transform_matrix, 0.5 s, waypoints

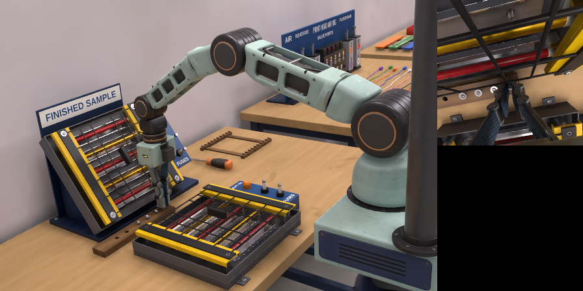R 686 -35 44, 0 0 -100, 7 -100 0, 8. Base. Camera -316 909 714, 60 -72 -36, -79 -61 -8
matrix: 0.997 0.072 0.004 0.686 0.072 -0.997 -0.001 -0.035 0.004 0.002 -1.000 0.044; gripper: 0.008
base: 0.000 0.000 0.000

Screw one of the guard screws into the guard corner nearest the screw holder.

matrix: 0.992 0.129 0.001 0.677 0.129 -0.992 -0.001 -0.018 0.001 0.001 -1.000 0.073; gripper: 0.007
